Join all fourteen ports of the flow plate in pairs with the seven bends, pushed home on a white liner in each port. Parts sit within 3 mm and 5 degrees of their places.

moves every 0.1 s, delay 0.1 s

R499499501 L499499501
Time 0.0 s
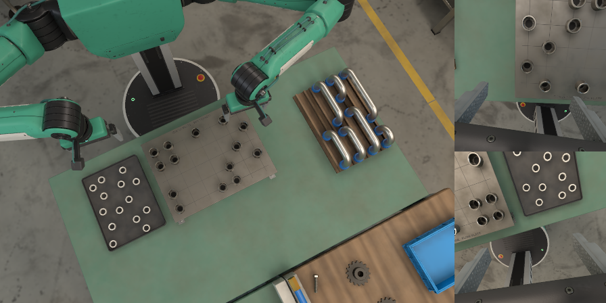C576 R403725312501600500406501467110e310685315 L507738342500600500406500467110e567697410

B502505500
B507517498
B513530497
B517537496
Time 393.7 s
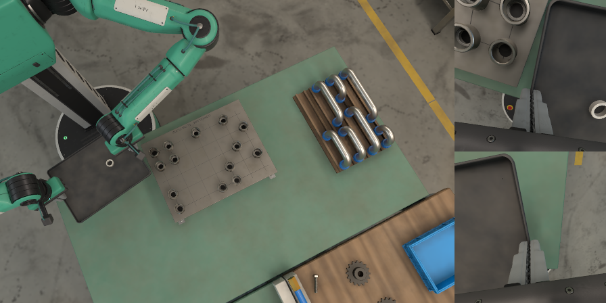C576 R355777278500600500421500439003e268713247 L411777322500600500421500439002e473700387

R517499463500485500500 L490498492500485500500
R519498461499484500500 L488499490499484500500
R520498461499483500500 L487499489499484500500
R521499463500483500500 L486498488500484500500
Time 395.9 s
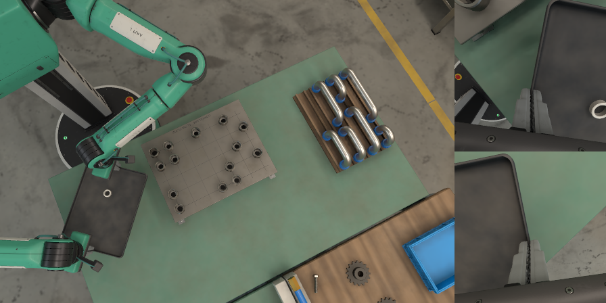C576 R380783237499600500476500403003e288713246 L397783307500600500476500403002e465713367

R499521501e502523501 L499521502e499523499
R499518500e502522501 L499519501e499521499
R499517500e502520500 L500517501e500519499
R500515500e502519500 L500515501e500518499
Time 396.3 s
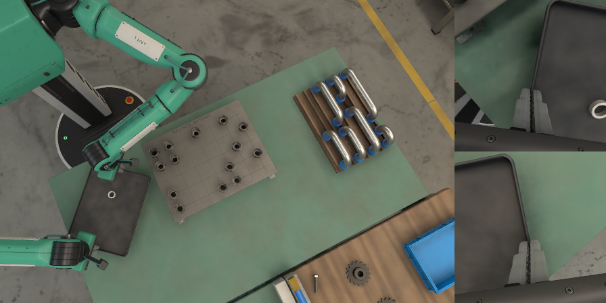C576 R380794237499600500476500403003e288723247 L397794307500600500476500403002e464723367

R500510500e501515500 L500510501e500514499
hold
R499498501 L499499502
hold
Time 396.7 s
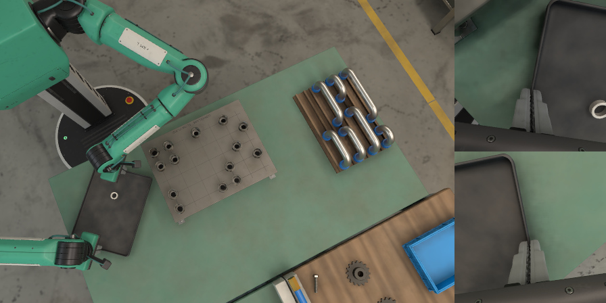C576 R380799237499600500476500403003e288729246 L397799306500600500476500403002e465728367

hold
hold
R499500500
R499501500 L499501501
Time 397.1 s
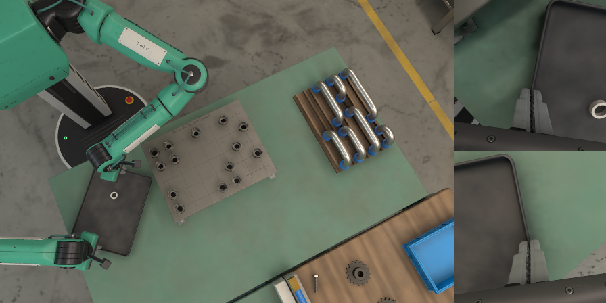C576 R380799237499600500476500403003e288729246 L397799307500600500476500403002e465728367

R499502500 L499502502
R500502501 L499502502
R500502501 L499502502
R499501500 L499502501
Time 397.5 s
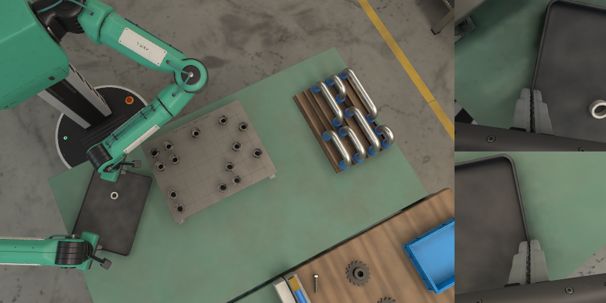C576 R380800237499600500476500403003e288730246 L397800307500600500476500403002e465729367

R499501500 L500501501
R499501500 L500501501
R499499501 L499499501500501500500
L499498501
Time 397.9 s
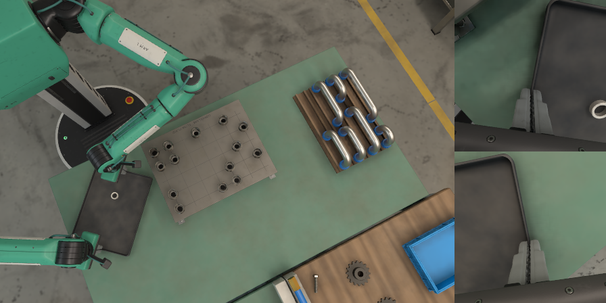C576 R380800237500600500476500403003e288730246 L397801307500600500476500403003e464729367

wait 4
L500500501
R500500500500500500519
L499500502500500500500
L499500501
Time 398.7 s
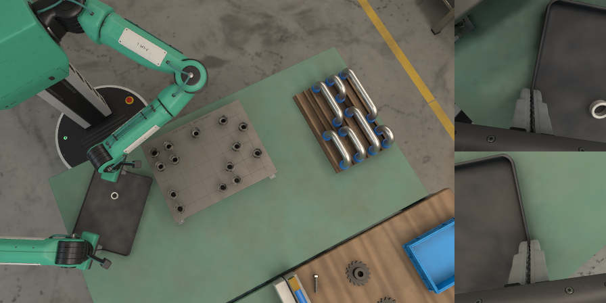C576 R380800237499600500476500403010e288730246 L397801307500600500475500403003e464729367

hold
R499497501
R499490501500500499500
R499481501500501499513
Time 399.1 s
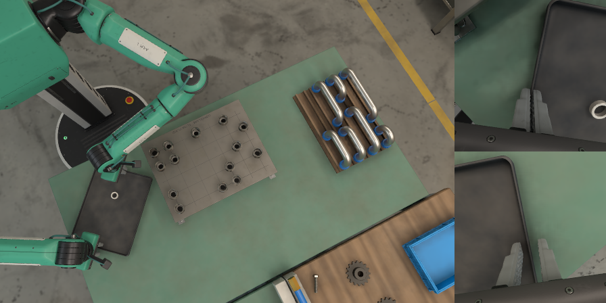C576 R380800237499600500476500403022e288730246 L397801307501600500476500403002e464729367

R496471500500504500500
R493465499500508500500
R489466497500514500500
R485471497500517500500
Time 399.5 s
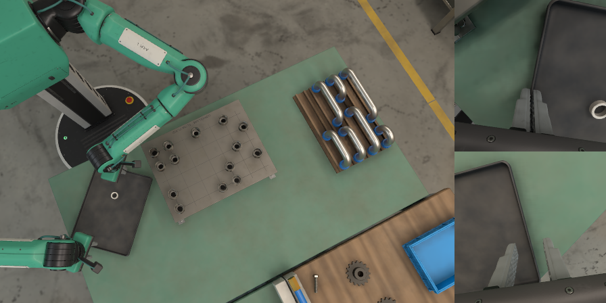C576 R378787236500600500467500406035e285725245 L397801307500600500476500403002e464729367

R485477498500518500500
R485482500500519500500
R485485502500519500500
R485489504500519500500
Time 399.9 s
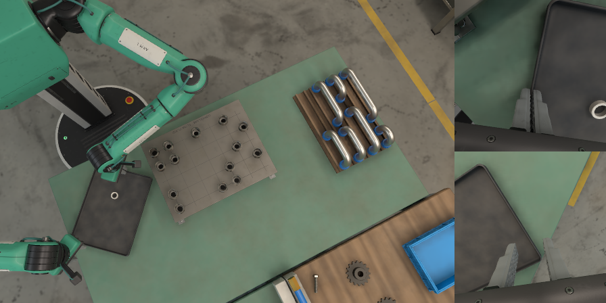C576 R371778235501600500442500418035e279720244 L397801307500600500476500403002e464729367

R485492505500519500500
R485492506500518501500
R485493506500518501500
R487494506500517500500
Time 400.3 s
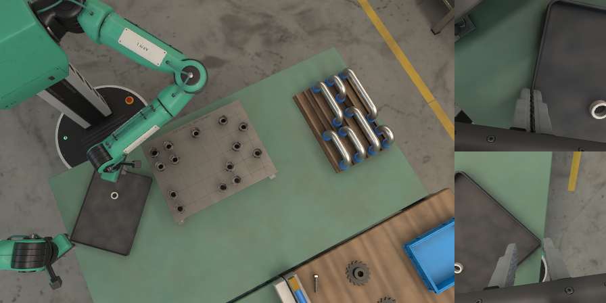C576 R365774237500600500422500438035e272719244 L397801307500600500476500403002e464729367

R489495504500512500500
R493496503500508500500
hold
R499499501
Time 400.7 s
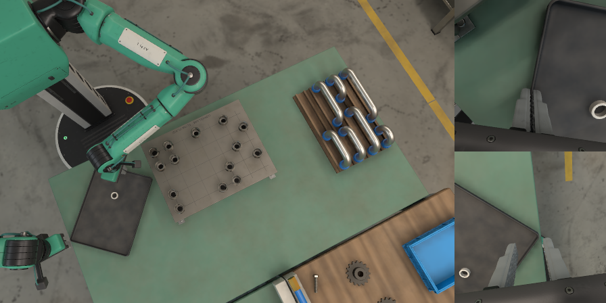C576 R361773238500600500412500452035e268718244 L397801307500600500476500403002e464729367

hold
hold
L497500502500498500500
L495499503500495500500
L491499505500491500500
